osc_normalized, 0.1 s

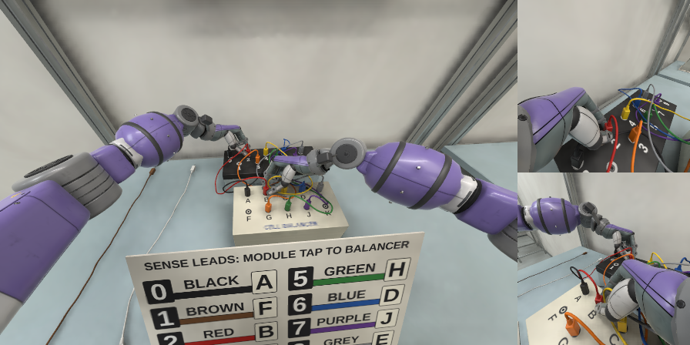R 462 -26 122, -35 53 -77, 82 57 1, 0, tips 16 37 124, 17 58 125, 7 45 63, -11 43 56. L 639 44 113, -27 -59 -76, -90 43 -1, 0, tips 17 -36 124, 17 -57 126, 6 -45 63, -10 -43 56. Base. Head 0 46. Camera 145 0 511, 70 0 -72, 0 -100 0

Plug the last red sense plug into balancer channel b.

[0.001, 0.001, -0.004, 0.000, 0.000, 0.000, 1.00, 0.000, 0.000, 0.000, 0.000, 0.000, 0.000, 0.000, 0.000, 0.000, 0.000, 0.000, 0.000, 0.000, 0.000, 0.000, 0.000, 0.000, 0.000, 1.00, 0.000, 0.000, 0.000, 0.000, 0.000, 0.000, 0.000, 0.000, 0.000, 0.000, 0.000, 0.000, 0.000, 0.000, 0.000, 0.000, 0.000]
